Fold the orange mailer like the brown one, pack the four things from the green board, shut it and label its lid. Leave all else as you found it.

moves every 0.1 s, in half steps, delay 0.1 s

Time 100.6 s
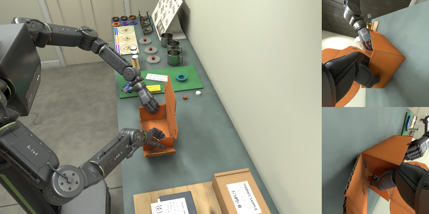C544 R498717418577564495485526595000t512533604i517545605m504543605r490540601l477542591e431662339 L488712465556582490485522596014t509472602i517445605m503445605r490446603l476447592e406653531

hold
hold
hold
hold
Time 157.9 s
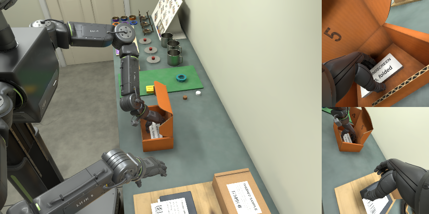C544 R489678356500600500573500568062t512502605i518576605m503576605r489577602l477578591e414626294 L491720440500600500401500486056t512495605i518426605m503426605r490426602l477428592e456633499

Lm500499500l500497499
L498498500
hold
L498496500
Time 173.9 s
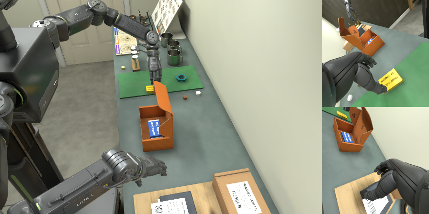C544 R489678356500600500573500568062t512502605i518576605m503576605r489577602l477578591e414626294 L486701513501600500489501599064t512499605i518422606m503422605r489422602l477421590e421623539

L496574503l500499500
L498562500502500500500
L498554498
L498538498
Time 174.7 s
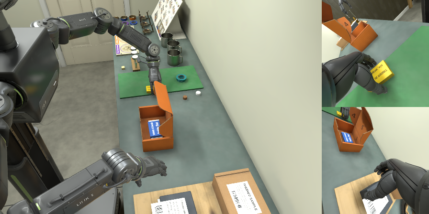C544 R489678356500600500573500568062t512502605i518576605m503576605r489577602l477578591e414626294 L486718513500600500489500599066t512500605i518422606m503421605r489421602l477420590e426632535

Lt500489500i500511500m500512500r500513500l500510502
Lt500489500i500511500m500512500r500512500l500514501
Lt500490500i500511500m500512500r500512500l500513500
Lt500490500i500505500m500505500r500505500l500504500
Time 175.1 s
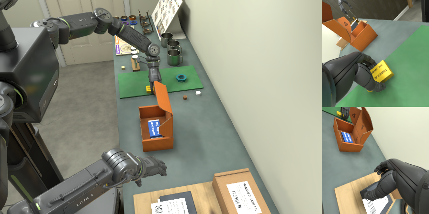C544 R489678356500600500573500568062t512502605i518576605m503576605r489577602l477578591e414626294 L486718513500600500489500599046t512491605i518432606m503432605r489433602l477431592e426632535

Lt500500499i500501500m501500500r501500500l500503500
Lt500494499i500501499m500500499r501500500
Lt500489499i500504499m500502499
Lt500489499r500501500
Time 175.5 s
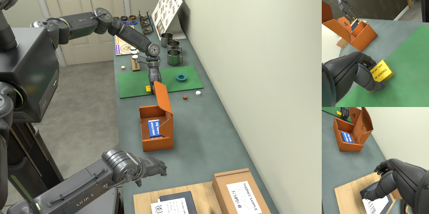C544 R489678356500600500573500568062t512502605i518576605m503576605r489577602l477578591e414626294 L486718513500600500489500599043t513490604i518434605m503435605r490435602l477438592e426632535

L498496498t500488499i500506500m500504500l500502500
L498486498i500507499m500505499
L498472500
L498446500e490466512
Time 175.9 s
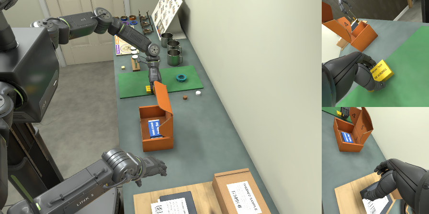C544 R489678356500600500573500568062t512502605i518576605m503576605r489577602l477578591e414626294 L486717513500600500489500599042t513489605i518435605m503435605r490435602l477439592e426631535

L498426500e483460517
L498436498
L496458499
L496482499
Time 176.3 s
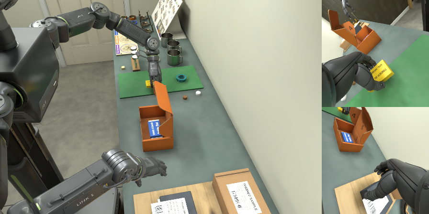C544 R489678356500600500573500568062t512502605i518576605m503576605r489577602l477578591e414626294 L486708513501600500489500599042t513489605i518435605m503435605r490435602l477440592e423626538

hold
hold
hold
L491480485500484500500
L483460471500470500500
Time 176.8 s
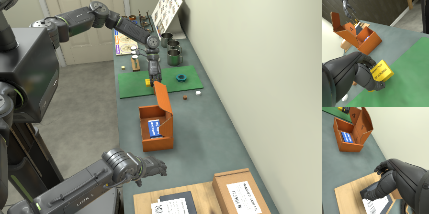C544 R489678356500600500573500568062t512502605i518576605m503576605r489577602l477578591e414626294 L486707513500600500488500599042t513489605i518435605m503435605r490435602l477440592e422625538

L476448457500456500500
L473448452500452500500
L473456450498450500500
L473464450498448500500
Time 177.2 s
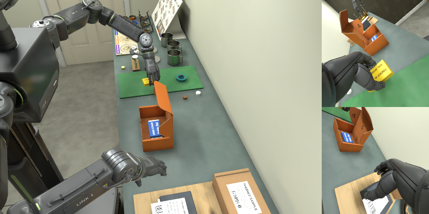C544 R489678356500600500573500568062t512502605i518576605m503576605r489577602l477578591e414626294 L483700508500600501467499594042t513489605i518435605m503435605r490435602l477440592e415622542

L473472450498448500500
L473478448498448498500
L471482448498450498500
L473484448498450498500
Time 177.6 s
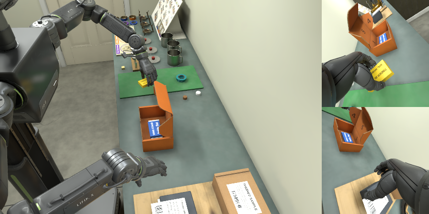C544 R489678356500600500573500568062t512502605i518576605m503576605r489577602l477578591e414626294 L479696500500600501443499582042t513489605i518435605m503435605r490435602l477440592e407619545

L471486448498450500500t499489499i500506500r500502499
L473486448498450500500
L474486446498450500500
L476488443500448500500
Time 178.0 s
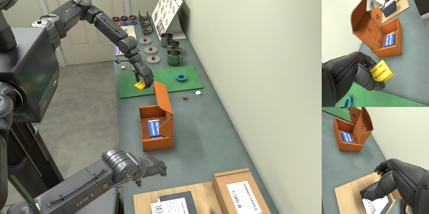C544 R489678356500600500573500568062t512502605i518576605m503576605r489577602l477578591e414626294 L475694492499600501423499564042t513490605i518435606m503435605r490435602l477440592e402619546

L481488438500448498500e528498495
L486488433500448498500
L494488420499448496500
L502490406500448498500
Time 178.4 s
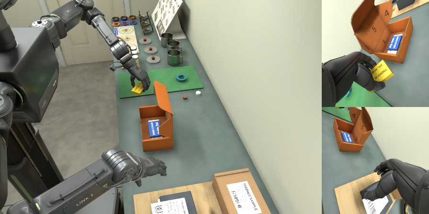C544 R489678356500600500573500568062t512502605i518576605m503576605r489577602l477578591e414626294 L472692483499600501409498541042t512490605i518435606m503435605r490435602l477440592e405619545

L513492386497448496500
L523494372497448496500e660524416
L531498365498450498500e668526392
L540504365500454498500e666518368
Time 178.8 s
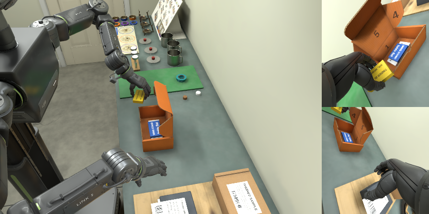C544 R489678356500600500573500568062t512502605i518576605m503576605r489577602l477578591e414626294 L474692466499600500401499515042t512490605i518435606m503435605r490435602l477440592e423622538

L554510377500460498500e648498359
L564520391500466498500e627478356
L568534413500474498500e599476367
L564548434500480498500
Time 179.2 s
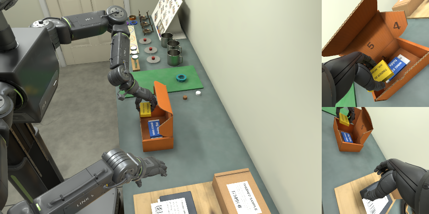C544 R489678356500600500573500568062t512502605i518576605m503576605r489577602l477578591e414626294 L483694447499600500400499493042t512490605i518435606m503435605r490435602l477440592e447623518

L548568459
L529582481
L513578496e507550470
L504566501e503540481
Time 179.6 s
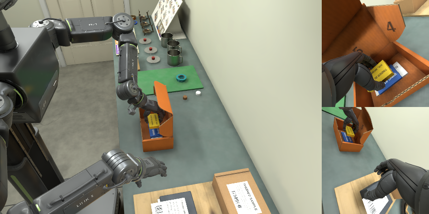C544 R489678356500600500573500568062t512502605i518576605m503576605r489577602l477578591e414626294 L490704439500600500401500486042t512490605i518435606m503435605r490435602l477440592e456624504

L501550504e502528486
L498536502
L498522502m501504500r499501500
hold
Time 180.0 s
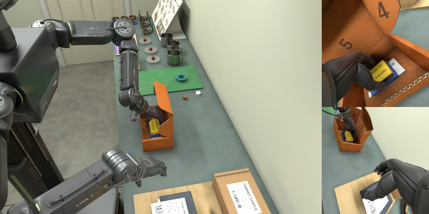C544 R489678356500600500573500568062t512502605i518576605m503576605r489577602l477578591e414626294 L491712440500600500401500486042t512490605i518435606m503435605r490435602l477440592e456630501

hold
L498500502500498500500
hold
hold
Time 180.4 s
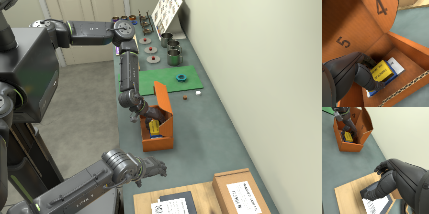C544 R489678356500600500573500568062t512502605i518576605m503576605r489577602l477578591e414626294 L491713440500600500401500486042t512490605i518435606m504435606r489435602l477440592e456631501

hold
L498500502
L498502502
L498504502
L498506502
L498498502
hold
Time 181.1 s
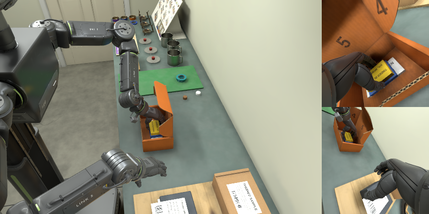C544 R489678356500600500573500568062t512502605i518576605m503576605r489577602l477578591e414626294 L491714440500600500401500485042t512490605i518435606m504435606r489435602l477440592e456631501

hold
hold
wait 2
Lt501489499i500505499m500504499r501501500
Lt500495500i500502500m500502500
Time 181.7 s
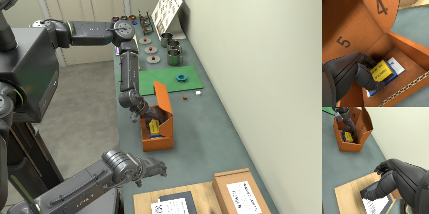C544 R489678356500600500573500568062t512502605i518576605m503576605r489577602l477578591e414626294 L491713440500600500401500486042t513490605i518435606m504435606r489435602l477440592e456631501

Lt500501500i500499500m500499500r499500500
Lr499499500l500499500
Lt500501500i500498500m500498500r499498500l500498500
Lt500502500i500498500m500498500r500497500l500497500
Lt500503500i500497500m500496500r500496500l500496500
Lt500507500i500491500m500491500r501491500l500487500
Lt500504500l500487499
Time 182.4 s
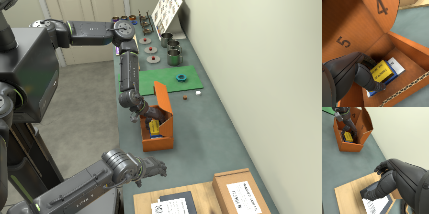C544 R489678356500600500573500568062t512502605i518576605m503576605r489577602l477578591e414626294 L491713440500600500401500485049t513494605i518432606m504431606r488431602l477436592e456631501

Li500495499m500495499r501495500l500490499
hold
Ll500499500
L496498501
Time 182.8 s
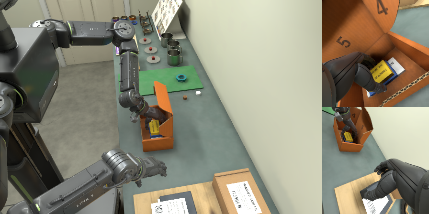C544 R489678356500600500573500568062t512502605i518576605m503576605r489577602l477578591e414626294 L491713440500600500401500485059t512497605i518425605m504425605r489425602l477423591e456631501

Lt500499500
hold
L498496502
hold
L498496502
